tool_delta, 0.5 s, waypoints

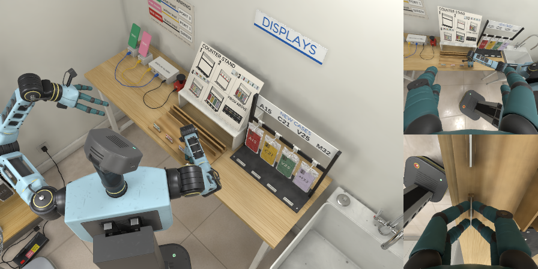R -21 1537 881, 15 98 -15, 71 0 71, 0, tips 19 -7 131, 19 9 131, -19 8 132, -19 -8 131. L -374 921 772, 66 67 34, 62 -23 -75, 112, tips 19 66 131, 19 -66 131, -19 -66 131, -19 66 131. Base. Camera 1587, 1 83 56, 100 -1 0

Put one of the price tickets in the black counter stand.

R479506445495500502499t500513494i500480491m500479489r500520490 L500500500 B500500500
